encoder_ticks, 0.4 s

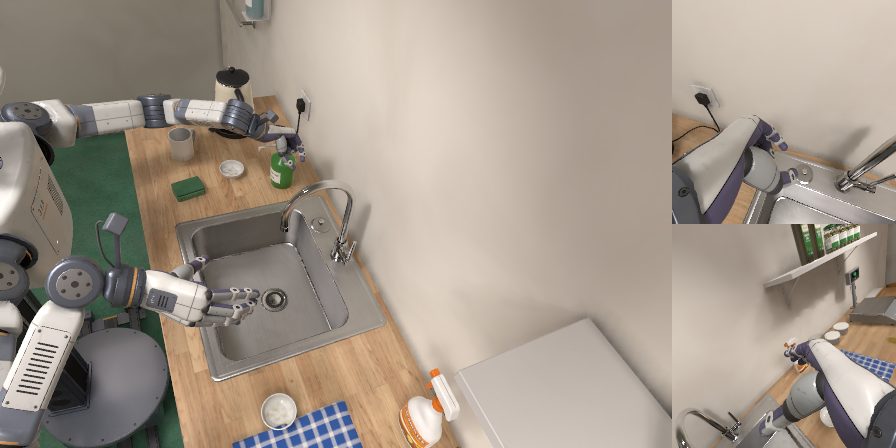R joints 52 86 -9 135 -115 80 -62, 472 -334 1387, 72 48 -50, 59 -80 8, 96, tips 15 -12 123, 21 106 124, 4 106 125, -13 107 122, -28 104 102. L joints 69 34 -54 92 35 -79 99, 720 161 1172, 39 -46 -79, -75 -67 2, 17, tips 15 -24 124, 16 -70 125, 6 -44 74, -10 -40 66, -21 -39 59. Torso joints 791. Base. Camera 454 -742 2032, 28 58 -76, 95 -27 14
2644,3024,1947,3588,734,2955,1341,96,15,-12,123,21,106,124,4,106,125,-13,107,122,-28,104,102,2831,2430,1439,3090,2442,1144,3174,17,15,-24,124,16,-70,125,6,-44,74,-10,-40,66,-21,-39,59,791,0,0,2048

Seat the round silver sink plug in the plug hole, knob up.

2642,3026,1948,3588,735,2952,1341,96,15,-12,123,21,106,124,4,106,125,-13,107,122,-28,104,102,2806,2331,1353,2952,2339,1148,3230,19,15,-23,125,16,-71,125,6,-44,74,-10,-40,67,-21,-40,59,791,0,0,2048
